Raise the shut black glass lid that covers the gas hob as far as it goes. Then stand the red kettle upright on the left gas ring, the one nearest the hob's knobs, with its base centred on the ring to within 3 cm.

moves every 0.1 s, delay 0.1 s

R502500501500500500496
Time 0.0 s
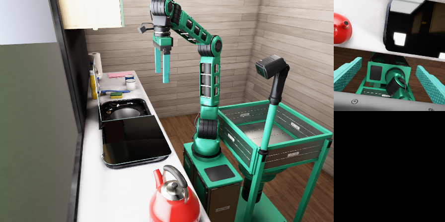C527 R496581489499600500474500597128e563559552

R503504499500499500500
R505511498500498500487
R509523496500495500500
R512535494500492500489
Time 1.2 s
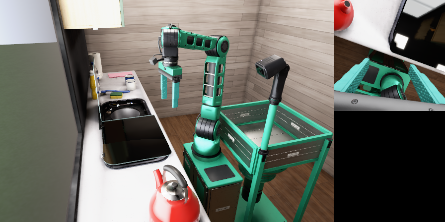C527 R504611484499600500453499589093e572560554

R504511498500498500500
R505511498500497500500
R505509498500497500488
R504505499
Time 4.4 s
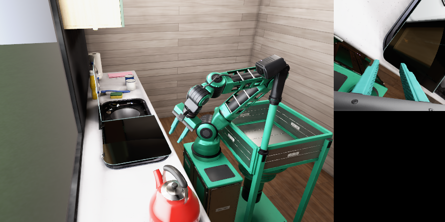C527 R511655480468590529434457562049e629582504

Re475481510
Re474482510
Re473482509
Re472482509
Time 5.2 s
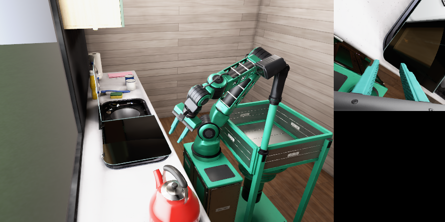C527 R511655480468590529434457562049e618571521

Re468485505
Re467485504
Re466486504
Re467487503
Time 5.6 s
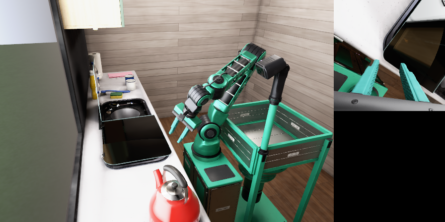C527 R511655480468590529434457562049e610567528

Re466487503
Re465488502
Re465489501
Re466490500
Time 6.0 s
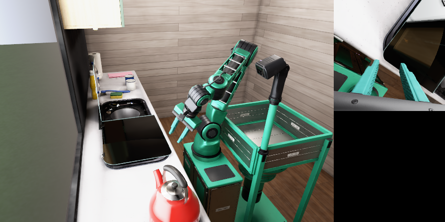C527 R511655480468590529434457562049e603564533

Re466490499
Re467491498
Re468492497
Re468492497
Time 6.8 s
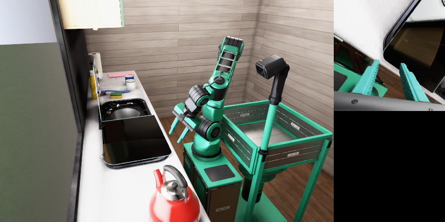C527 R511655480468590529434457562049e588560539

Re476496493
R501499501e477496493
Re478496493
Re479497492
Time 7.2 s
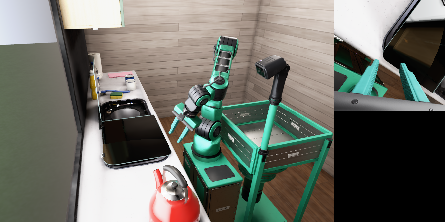C527 R511655481468590529434457562049e582559541

Re480497491
hold
Re483498491
hold
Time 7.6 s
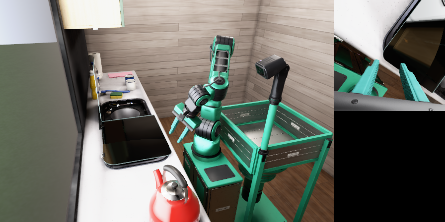C527 R511655481468590529434457562049e577559542

Re483498491
hold
Re485498491
hold
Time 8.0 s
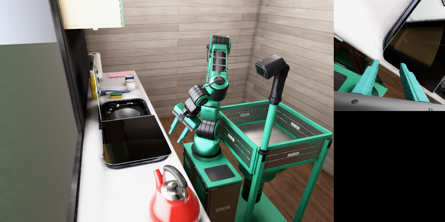C527 R511655481468590529434457562049e573558543

Re486499491
hold
Re488499491
hold
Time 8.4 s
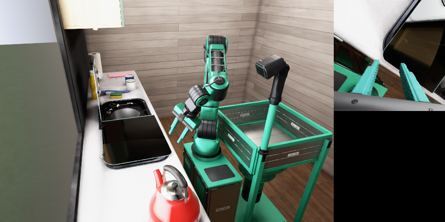C527 R511655480468590529434457562049e569558543

Re489499491
R502502500502500501491
R502513500506500506500
R501521502510501512500
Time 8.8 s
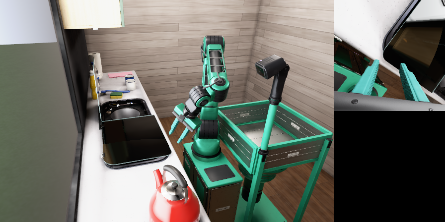C527 R511656480467589531435455561046e565558542

R500523503512500514500
R500522503513500513500
R499520503512500513500
R499519503512500513500
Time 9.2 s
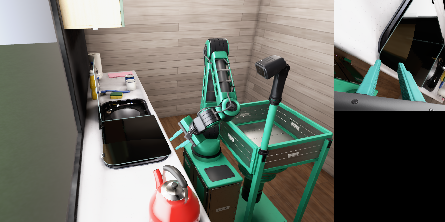C527 R511667482451574546446433550040e565558523

R498517505512500513500
R497516505511500512500e506516440
R497516505509500509500
R497515505506500506500
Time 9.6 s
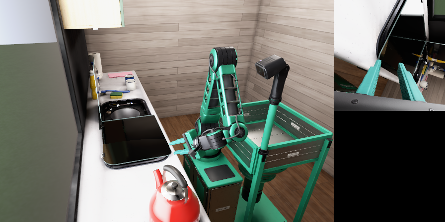C527 R509675484438554557460416537040e568563499

R497511505
R498507503
R500503501
R502500500500500500500
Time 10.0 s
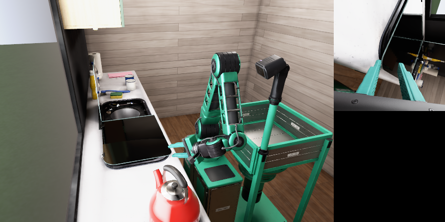C527 R507679485437550559463413534040e569566489

R502499500
hold
hold
hold
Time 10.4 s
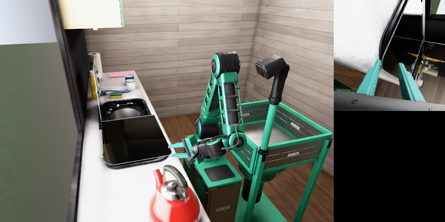C527 R507679485437550559463413534040e569566489

R502498500
R503498500
hold
hold
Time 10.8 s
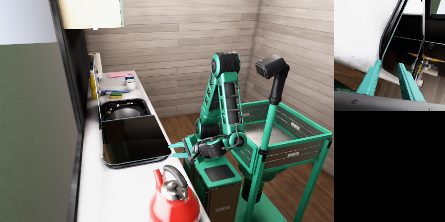C527 R508679485437550559463413534040e569566489

hold
R501500500
R500502501
R500504501
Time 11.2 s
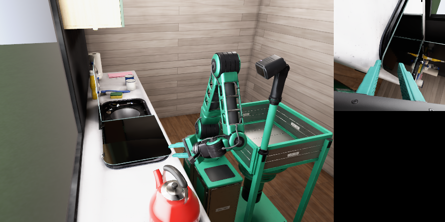C527 R508679485437550559463413534040e569566489

R500504501
R500504501
R500504501
R500504500
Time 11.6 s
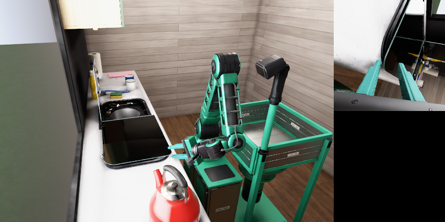C527 R507682486437550559463413534040e568567488

R501504500
R501504500
R501504500
R501499501
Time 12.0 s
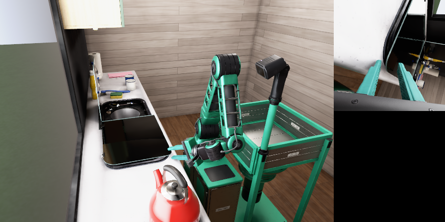C527 R507683485437550559464413534038e568568486

hold
hold
hold
hold
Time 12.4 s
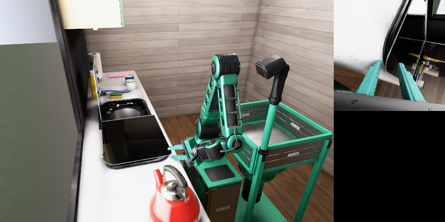C527 R507683486437550559463413534039e568567487

hold
R497499504
R492499509
R491500510
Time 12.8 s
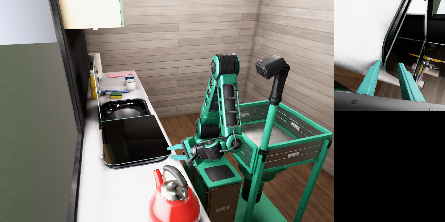C527 R505683487437550559463413534040e568567487

R494500508
R495499506
R497499504
R497496504
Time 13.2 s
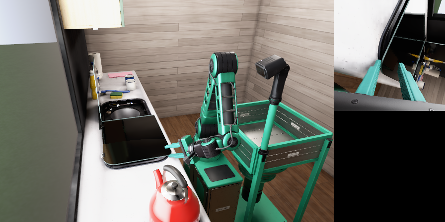C527 R503683489437551559463414534041e566566489

R497490504
R497475503501499502500
R495461503501496502500
R491452502500492502500
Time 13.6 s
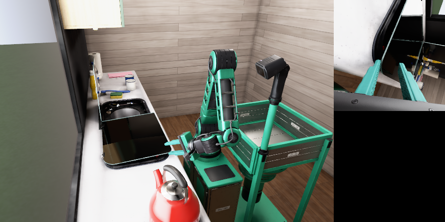C527 R503676489436552558461414534042e567564494

R488450502501490503500
R490465503501493503503
R493482504501497503500
R495490504
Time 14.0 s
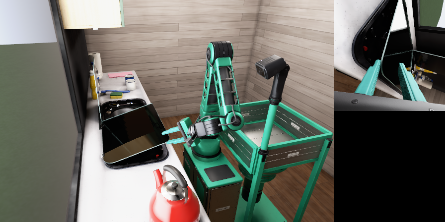C527 R500661488430553549457415530042e567560512

R495491504502500503500
R496491503502499503500
R496491503
R495492504501500503500
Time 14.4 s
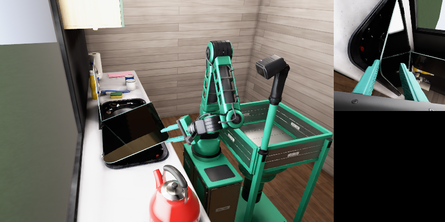C527 R499658488429552547456415528047e566559514

R495492504501500503500
R495491504501499503500
R496491503
R496492503501500502500
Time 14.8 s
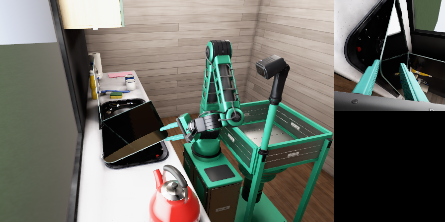C527 R498656488428552546456414527047e566559517

R496492503501500502500
R496492503
R496491504501499503500
R496491504
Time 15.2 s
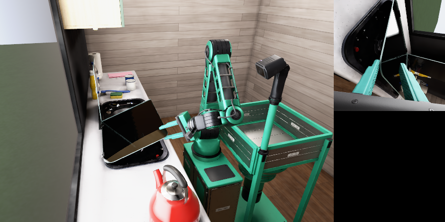C527 R497654488427552545456414527047e566559518

R496491503500500502500
R496492503500500502500
R496492503501499502500e502500497
R496493503e502501495
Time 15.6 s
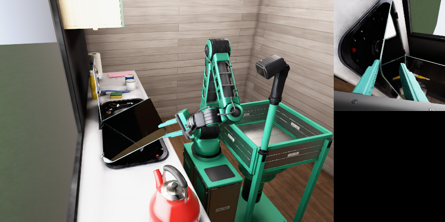C527 R496651488426552543456414526047e566558521

Re503501494
hold
hold
hold
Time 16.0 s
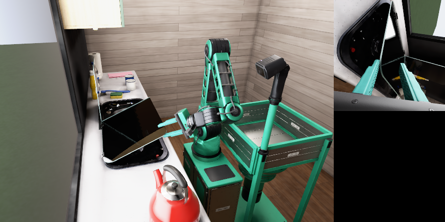C527 R495651488426552543455414525047e566558522

hold
hold
Re507501492
hold
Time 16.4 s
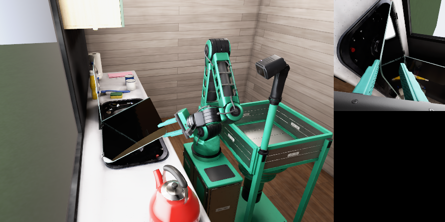C527 R495651488426552543455414525047e566558522

hold
hold
Re510501493
hold
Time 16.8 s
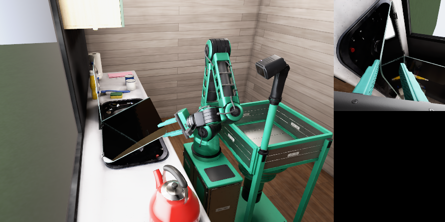C527 R495650488426551543455414525047e566558522

hold
R500496503e514501494
Re516501494
hold
